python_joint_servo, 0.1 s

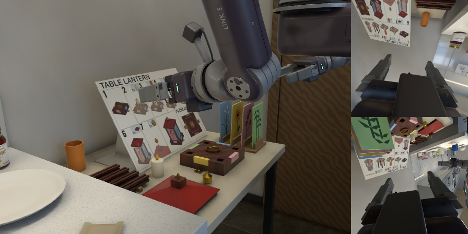R joints 46 70 17 127 -95 -67 147, 294 -132 256, 47 84 -28, -87 49 4, 94. L joints 90 48 48 112 -88 -75 151, 276 349 280, 97 -9 -24, 9 100 0, 94. Torso joints 910. Base. Camera -188 727 387, 73 -63 -26, -66 -75 -3
right.servo_j([0.806, 1.223, 0.301, 2.220, -1.656, -1.173, 2.557])
right.gripper.move(0.094)
left.servo_j([1.579, 0.829, 0.846, 1.951, -1.542, -1.317, 2.640])
left.gripper.move(0.094)
torso.move(0.910)
base.move(0.000, 0.000, 0.000)

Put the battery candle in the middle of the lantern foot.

right.servo_j([0.820, 1.225, 0.299, 2.218, -1.671, -1.167, 2.561])
left.servo_j([1.588, 0.826, 0.851, 1.957, -1.548, -1.315, 2.629])
base.move(0.020, 0.027, -0.027)
